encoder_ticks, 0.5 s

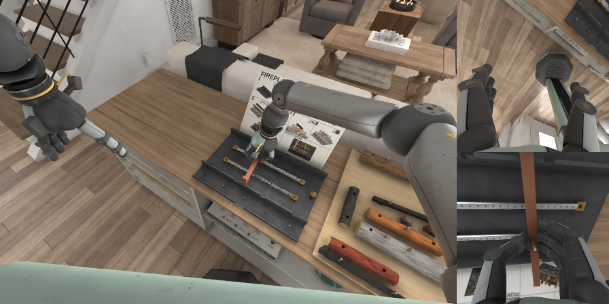R joints 80 19 -97 73 -71 -5 76, 598 -73 94, 5 11 -99, 38 92 12, 10, tips 0 -14 144, 23 14 147, 0 14 146, -23 13 147. L joints 161 62 -140 132 -85 31 -123, 376 344 382, 0 0 -100, 0 -100 0, 126, tips 0 76 145, 23 -74 147, 0 -74 147, -23 -74 147. Torso joints 749. Base. Camera 130 8 732, 60 5 -80, 8 -100 0
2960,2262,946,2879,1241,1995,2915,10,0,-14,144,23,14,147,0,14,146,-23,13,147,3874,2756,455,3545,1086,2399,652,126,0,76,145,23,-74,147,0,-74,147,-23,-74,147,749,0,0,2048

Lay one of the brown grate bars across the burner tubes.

2942,2203,942,2813,1258,1979,2972,0,0,13,129,23,-4,140,0,-1,140,-23,-4,139,3875,2756,456,3546,1086,2401,653,126,0,76,145,23,-74,147,0,-74,147,-23,-74,147,748,0,0,2048
